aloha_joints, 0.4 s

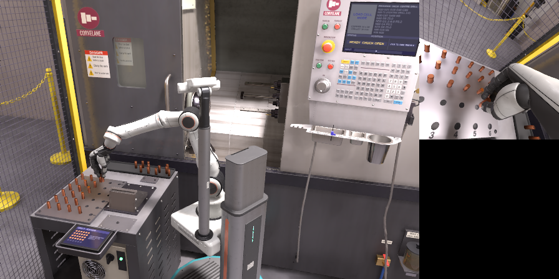R joints -40 11 100 -38 46 30, 567 369 962, -1 -4 -100, 97 24 -2, 4, tips 21 54 177, 34 78 178, 9 81 178, -15 61 79, -31 59 72. Torso joints 411. Base. Camera -1005 972 1863, 68 -61 -40, -66 -75 1
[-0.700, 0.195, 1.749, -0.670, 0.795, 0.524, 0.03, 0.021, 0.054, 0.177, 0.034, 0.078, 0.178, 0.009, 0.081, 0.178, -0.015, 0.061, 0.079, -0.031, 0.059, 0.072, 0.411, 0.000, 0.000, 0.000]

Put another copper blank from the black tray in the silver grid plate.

[-0.842, 0.255, 1.664, -0.633, 0.855, 0.487, 0.00, 0.022, 0.069, 0.172, 0.033, 0.071, 0.175, 0.008, 0.074, 0.175, -0.015, 0.061, 0.079, -0.030, 0.059, 0.072, 0.411, 0.000, 0.000, 0.000]
